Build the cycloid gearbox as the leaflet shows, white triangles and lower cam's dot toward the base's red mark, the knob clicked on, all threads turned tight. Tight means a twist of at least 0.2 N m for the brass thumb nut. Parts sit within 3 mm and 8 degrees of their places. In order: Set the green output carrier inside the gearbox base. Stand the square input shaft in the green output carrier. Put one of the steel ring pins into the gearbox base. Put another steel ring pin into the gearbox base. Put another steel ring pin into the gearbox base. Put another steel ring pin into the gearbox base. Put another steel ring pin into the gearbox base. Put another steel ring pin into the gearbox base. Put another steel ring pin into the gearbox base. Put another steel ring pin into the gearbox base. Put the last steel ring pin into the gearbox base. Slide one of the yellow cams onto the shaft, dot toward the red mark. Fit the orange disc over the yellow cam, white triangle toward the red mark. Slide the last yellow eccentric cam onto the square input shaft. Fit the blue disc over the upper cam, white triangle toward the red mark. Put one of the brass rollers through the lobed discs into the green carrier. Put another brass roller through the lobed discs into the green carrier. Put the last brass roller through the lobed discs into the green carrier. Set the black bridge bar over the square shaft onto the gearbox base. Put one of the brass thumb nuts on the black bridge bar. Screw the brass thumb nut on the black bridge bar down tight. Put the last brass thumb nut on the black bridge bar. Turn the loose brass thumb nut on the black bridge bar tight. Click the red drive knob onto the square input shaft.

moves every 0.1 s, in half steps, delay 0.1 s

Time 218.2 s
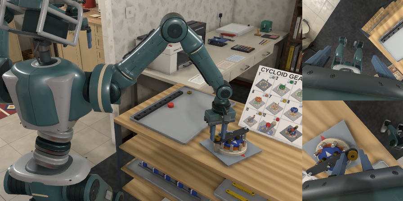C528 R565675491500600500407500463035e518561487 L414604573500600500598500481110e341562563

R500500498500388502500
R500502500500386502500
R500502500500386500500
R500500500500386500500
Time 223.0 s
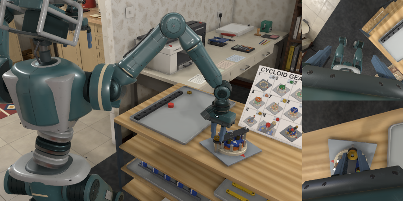C528 R565675491500600500438500579026e518564505 L414604573500600500598501481110e341562563

R500498498500520500500
hold
hold
R500498498500500500510
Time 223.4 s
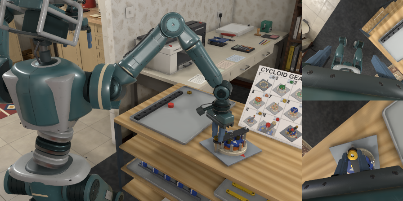C528 R565675491500600500454500589026e517564506 L414604573500600500598500481110e341562563

R500498498500500500509
hold
hold
R500500500500490500500
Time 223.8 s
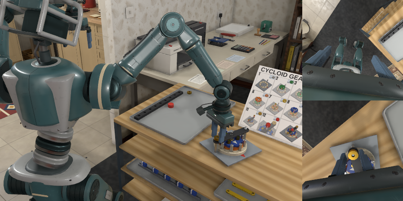C528 R565675491500600500454500589035e517564506 L414604573500600500598500481110e341562563

R500500500500450500500
R498500500500408500500
R498500500500390502500
R500500500500386502500
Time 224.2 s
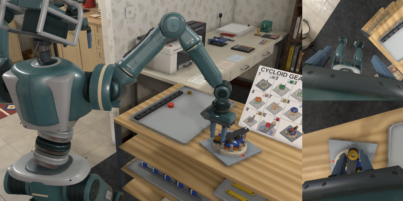C528 R564675491500600500418500557035e517563501 L414604573500600500598500481110e341562563

R500502500500386500500
R500500500500386500500e503496444
R500500502500388500500
R500500502500388500500
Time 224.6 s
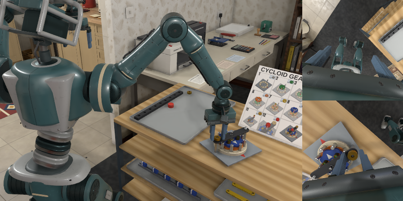C528 R565675491500600500404500473035e518561489 L414604573500600500598500481110e341562563

R500500500500386500500
R500500500500386500500
R500500500500386500500
R500502498498388502500
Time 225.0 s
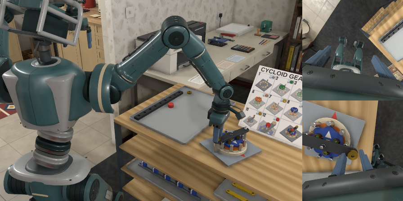C528 R565674491500600501470501405035e519563475 L414604573500600500598500481110e341562563

R500502500498388502500
R500500500500386500500
R500500500502386500500
R500500500500388502500
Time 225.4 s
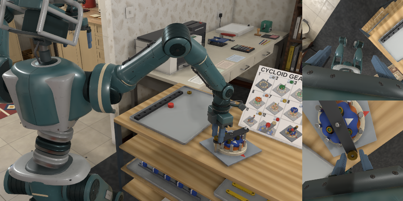C528 R565675491500600500545500411035e519566467 L414604573500600500598500481110e341562563

R500500500500386502500
R500500500500386500500
R500500500502388500500
R500500500500386502500
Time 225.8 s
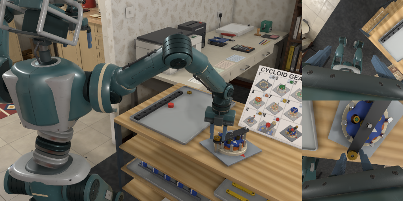C528 R565675491500600500597500477035e519571457 L414604573500600500598500481110e341562563

R500500500500386502500
R500500500500388502500
R500500500500386500500
R500500500500390500500
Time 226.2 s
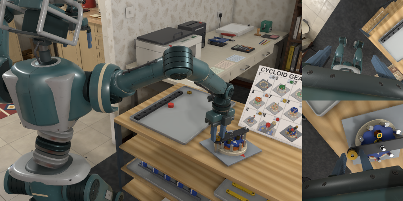C528 R565674491500600500580500560035e519577449 L414604573500600500598500481110e341562563

R498500502500410502500
R500500500500436502465
R500500500500466500500
hold
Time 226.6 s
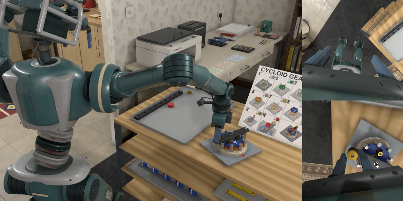C528 R565674491500600500532500595030e519581446 L414604573500600500598500481110e341562563

R500500500500498500500
R500500500500508500500
R500500500500548500500e498496502
R500500500500588500500
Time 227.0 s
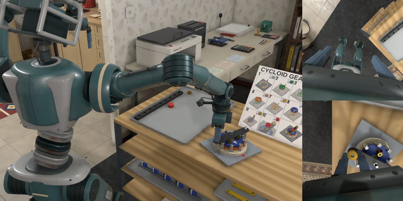C528 R565674491500600500544500590026e519581446 L414604573500600500598500481110e341562563

R500500500500606500500
R500500500500610498500
R500500500500610498500
R500500500500610498500
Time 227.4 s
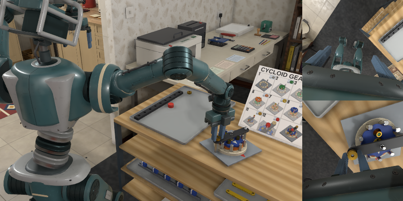C528 R565675491500600500593500538026e519578449 L414604573500600500598500481110e341562563

R500500500500610498500
R500500500498610498500
R500500500498610500500
R500500500500610498500
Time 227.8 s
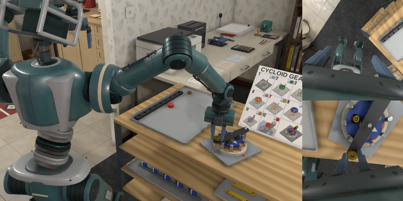C528 R565675491500600500584500446026e519570458 L414604573500600500598501481110e341562563

R500500500500610498500
R500500500498608500500
R502500500498610500500
R502498500498610498500
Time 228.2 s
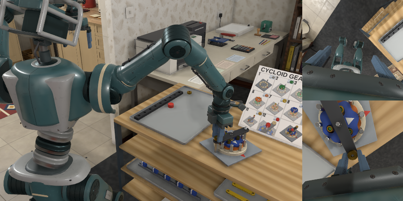C528 R565675491499600500526501403026e519567465 L414604573500600500598501481110e341562563

R502498498498608498500
R502498498498608498500
R502498498498610500500
R502498498498610500500
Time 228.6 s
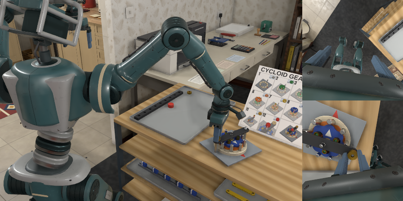C528 R565675491500600501445500416026e518563476 L414604573500600500598501481110e341562563

R502498498498608498500
R502498498498608498500
R502498498498610500500
R502498498498610500500
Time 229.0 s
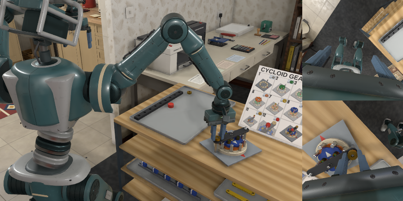C528 R565675491500600501401500486026e518561487 L414604573500600500598500481110e341562563

R502498498498610498500
R500496498498610498500
R500496498500608498500
R500496498500600498500
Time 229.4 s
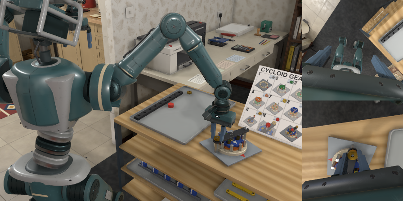C528 R565675491500600500424500565026e518562499 L414604573500600500598501481110e341562563

R502496498498562500500
R500496498498520500500
hold
R500496498500500500500
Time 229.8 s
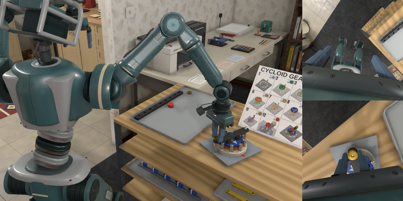C528 R565675491500600500454500589026e517564506 L414604573500600500598501481110e341562563

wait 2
R500496498500498500510
R500496498500498500509
R500498500500500500500
hold
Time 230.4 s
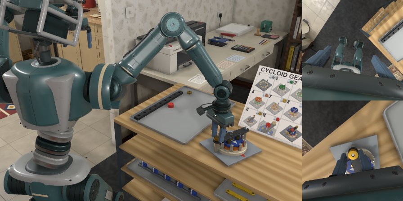C528 R565675491500600500454500589035e517564506 L414604573500600500598500481110e341562563

R500502500500492500500
R500500500500454500500
R498500500500414502500e503488452
R498500500500398502500
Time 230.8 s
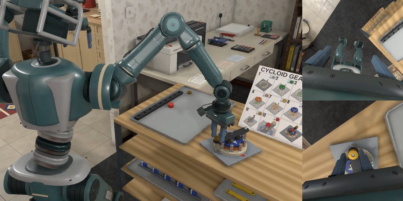C528 R565675491500600500434500575035e518562500 L414604573500600500598500481110e341562563

R500500500500394500500
R500500500500394500500
R500500500500394500500
R500500500500396502500
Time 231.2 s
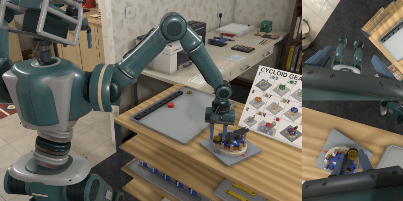C528 R565675491500600500400500502035e518561489 L414604573500600500598500481110e341562563

R500502500500396502500
R500500500500394500500
R500500500500394500500
R500500500500394500500
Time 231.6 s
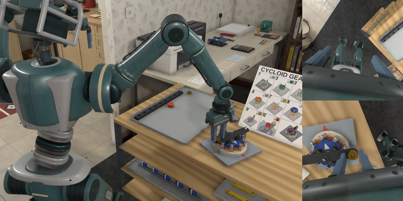C528 R565675491500600500430500429035e518562479 L414604573500600500598500481110e341562563

R500500500500394500500
R498500500500394502500
R498500500500396502500
R500500500500396500500
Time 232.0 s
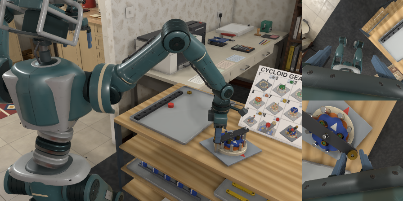C528 R565675491500600500505500400035e519565468 L414604573500600500598500481110e341562563

R500502500500394500500
R500500500500394502500
R500500500500394502500
R500500500500394500500
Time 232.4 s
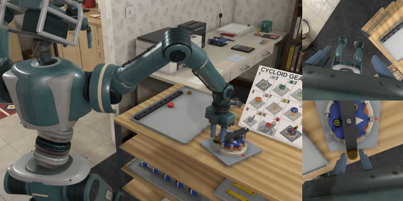C528 R565674491500600500576500435035e519570459 L414604573500600500598500481110e341562563

R500500500502394500500
R500500500502394502500
R500500500500398500500
R500500500500418500500
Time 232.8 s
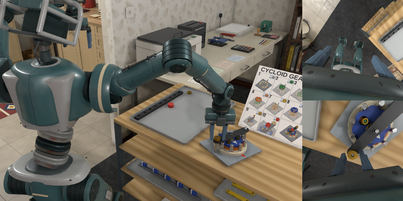C528 R565674491500600500600500501035e519574453 L414604573500600500598500481110e341562563

R500500502500440502465
R500500500500468500500
R500500500
hold
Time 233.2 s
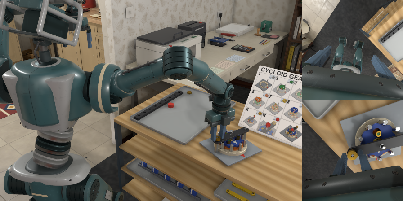C528 R565675491500600500588500547027e519577449 L414604573500600500598500481110e341562563

R500500500500508500500
R500500500500550500500
R500500500500594500500
R500500500498612500500
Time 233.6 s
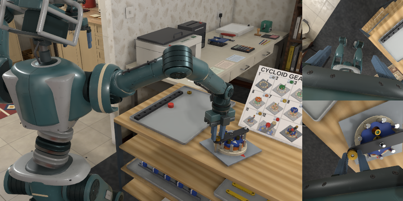C528 R565675491500600500595500532026e519576450 L414604573500600500598500481110e341562563

R500500500498614500500
R500500500500616500500
R500500500500616498500
R500500500498616498500
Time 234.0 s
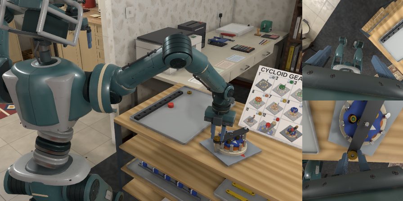C528 R565675491500600501579501438026e519569460 L414604573500600500598500481110e341562563

R500500500498614500500
R500500498498614500500
R500500498498616498500
R500500498498614498500
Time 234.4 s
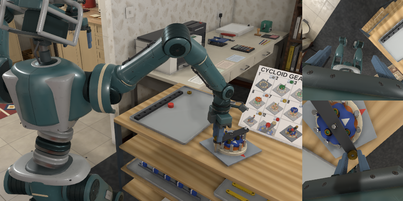C528 R565675491500600501502501400026e519564471 L414604573500600500598501481110e341562563

R500498498498614500500
R500498498498616500500e499490548
R500498498498616500500
R500498498498614500500
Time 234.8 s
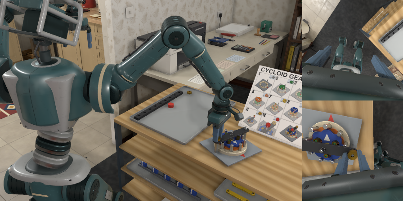C528 R565675491500600501424500435026e518562481 L414604573500600500598501481110e341562563

R500498498498606500500
R500498500500566500500
hold
hold
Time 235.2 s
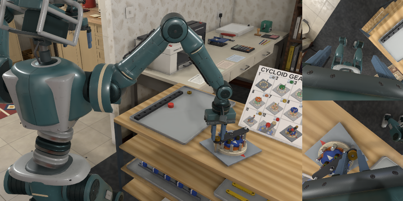C528 R565675491500600500400500491024e518561488 L414604573500600500598501481110e341562563

hold
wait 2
R500500500500530500500
R500498500500554500500
R502498502500540500500
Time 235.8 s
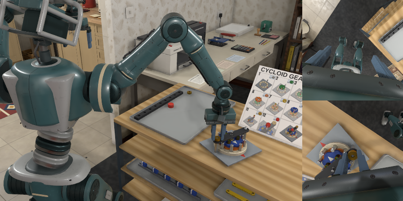C528 R565675491500600500400500501024e518561490 L414604573500600500598500481110e341562563

hold
R502500500
hold
R502500500500506498500
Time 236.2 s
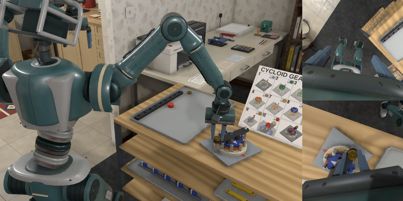C528 R564675491499600500402499517025e518562492 L414604573500600500598500481110e341562563

R502500500500530498500
R502500500500552500500
R502500500500538500500
R502500500500514498500
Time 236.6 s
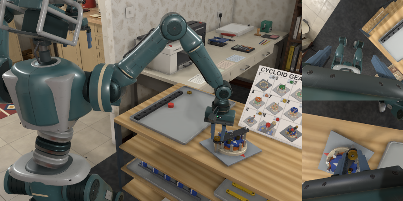C528 R564675491499600500408499540026e518562495 L414604573500600500598500481110e341562563

hold
hold
R502498500498530500500
R502498500498554500500
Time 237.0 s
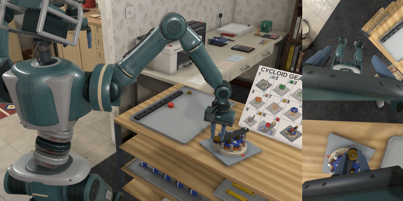C528 R564675491500600500411500546026e518562497 L414604573500600500598500481110e341562563

R502498500500538498500
hold
hold
hold
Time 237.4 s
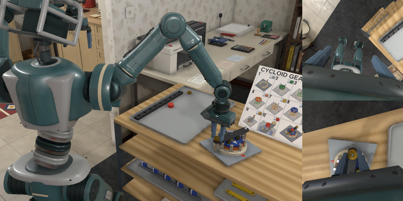C528 R565675491500600500424500565025e518562499 L414604573500600500598500481110e341562563

R500500498500528500500
R500500498500552500500
R502500498500538500500
R502500500500516500500
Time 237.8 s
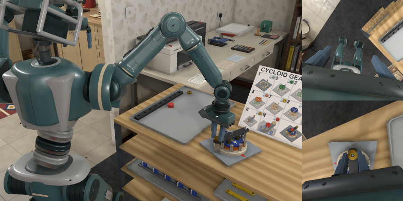C528 R564675491500600500440500580026e518563503 L414604573500600500598500481110e341562563

hold
hold
R500500498500502500510
hold
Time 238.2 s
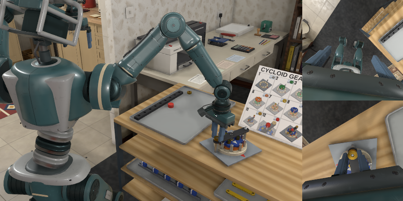C528 R565675491500600500442499582025e518563503 L414604573500600500598500481110e341562563

R500500500
hold
R500490500
R498472500
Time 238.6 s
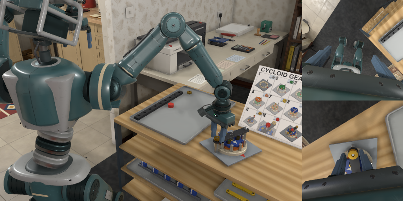C528 R565675491500600500443499582035e518563503 L414604573500600500598500481110e341562563

R494462498500490500500
R488462494500476500500e475466452
R482472492500464500500e478466410
R480482490500456500500e482476402
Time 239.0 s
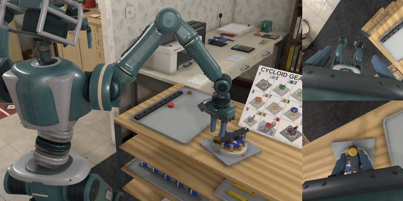C528 R563668491500600500436500577035e513558499 L414604573500600500598500481110e341562563

R480486490498452500500e484486406
R478488490498452502500e482494404
R474488488500450502500e482504396
R474486486500448502500e480516390
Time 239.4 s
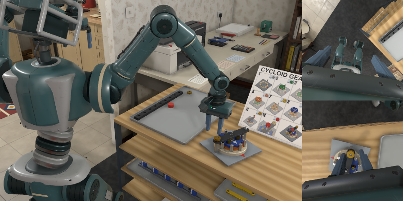C528 R558663488500600500411500546035e508555471 L414604573500600500598500481110e341562563

R474486486500444500500e478532382
R472484488500438500500e476550374
R472482492500430500500e478564384
R472484500500420500500e484566408
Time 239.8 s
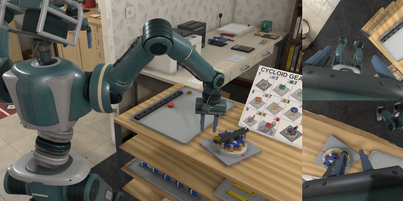C528 R552660485500600501400500501035e502565444 L414604573500600500598500481110e341562563

R476488520500416500500e499554444
R483492544498414500500e520536482
R493500572498420500500e548528515
R504510598500432502500
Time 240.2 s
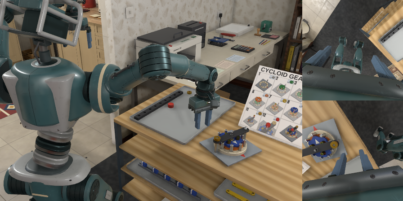C528 R547657491501600500419500441035e507574438 L414604573500600500598500481110e341562563

R516518612500444502500
R520520616500452500500
R520520616502458500500
R520520616502458500500
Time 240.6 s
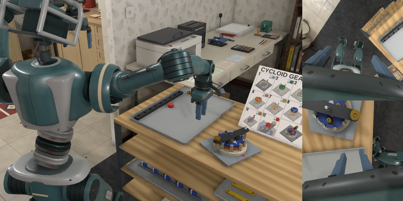C528 R551661516500600499451499413035e525583453 L414604573500600500598501481110e341562563

R520520616502458500500e569586579
R522520618502458500500
R522518614500458498500
R518518602500462498500
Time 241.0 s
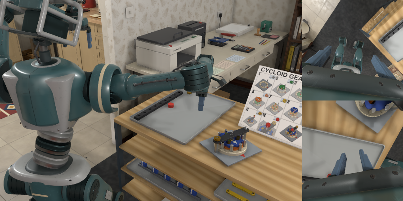C528 R556665542500600500483500402035e539607472 L414604573500600500598500481110e341562563

R518520596502466500500e510646600
R520518602502464500500e492612622
R520516616500458498500e478574638
R518518620500456496500
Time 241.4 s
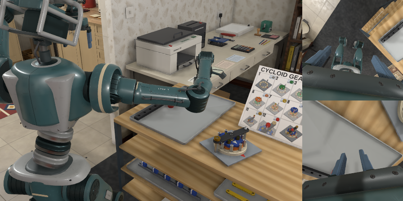C528 R560669564498600500511500401035e538633499 L414604573500600500598501481110e341562563

R520518616500458496500
R518524602500462498500
R517532582502470498500
R513536548502482496500
